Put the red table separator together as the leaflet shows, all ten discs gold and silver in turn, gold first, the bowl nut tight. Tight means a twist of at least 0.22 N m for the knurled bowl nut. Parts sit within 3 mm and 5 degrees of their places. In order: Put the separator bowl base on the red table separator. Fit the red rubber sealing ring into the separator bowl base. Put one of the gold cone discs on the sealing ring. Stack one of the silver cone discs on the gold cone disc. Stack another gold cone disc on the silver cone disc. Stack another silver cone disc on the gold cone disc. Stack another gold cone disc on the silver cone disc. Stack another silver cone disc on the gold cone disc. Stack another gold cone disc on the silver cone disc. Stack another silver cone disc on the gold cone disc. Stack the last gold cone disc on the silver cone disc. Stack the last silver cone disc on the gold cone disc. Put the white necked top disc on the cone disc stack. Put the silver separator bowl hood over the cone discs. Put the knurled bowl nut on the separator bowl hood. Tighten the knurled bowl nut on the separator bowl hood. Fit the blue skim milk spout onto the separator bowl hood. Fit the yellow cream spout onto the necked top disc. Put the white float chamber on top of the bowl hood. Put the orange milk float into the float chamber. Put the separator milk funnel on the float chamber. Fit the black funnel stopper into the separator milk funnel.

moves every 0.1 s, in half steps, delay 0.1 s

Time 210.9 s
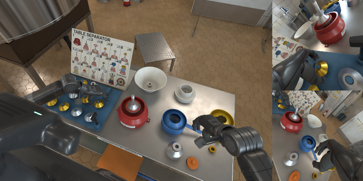C553 R565655312500600501488499599026t515526624i524567625m507567625r490541566l479540559e582611212 L448695377500600500407500463069t515495625i524411626m506411626r490460566l479461559e357657334

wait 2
L500498500
Lt500498500i500502500m500503500
Lt500496500i500504500m500505500
L500498500i500504500m500505500
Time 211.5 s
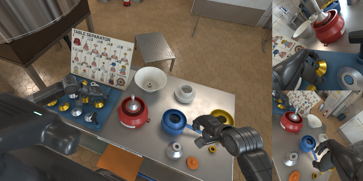C553 R565655312500600501488499599026t515526624i524567625m507567625r490541566l479540559e582611212 L448697378500600500407500463068t515495625i524412626m506412626r490460566l479461559e357658334

Lt500497500i500505500m500504500
Lt500497500
Lt500497500
Lt500501500
